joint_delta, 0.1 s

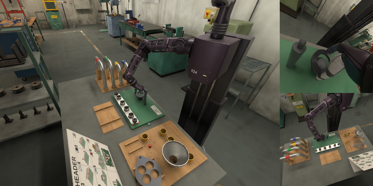R joints 5 80 -51 90 107 -73 -144, 199 -403 66, 0 1 -100, -73 68 1, 77, tips 12 -4 104, 20 86 105, 5 85 105, -9 36 47, -19 35 43. Torso joints 761. Base. Camera 785 266 741, -53 -60 -60, -76 65 1

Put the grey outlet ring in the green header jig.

R501494498500484500502485t500521501i499491503m500490500r500500500l501500500 B500500500
